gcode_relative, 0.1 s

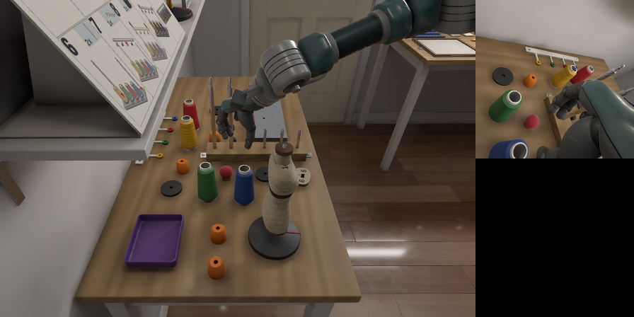R 572 -424 182, -1 -2 -100, 83 -56 1, 47, tips 15 16 124, 24 78 125, 6 78 125, -10 40 66, -22 39 60. Base. Camera 475 139 591, 13 -76 -63, -99 -16 -1

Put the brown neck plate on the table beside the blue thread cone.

G91 G1 X-9.8 Y11.4 Z17.8 A-0.1 B0.1 C-3.8 S47.4
M100 (ring) 1.1 -0.1 -0.1
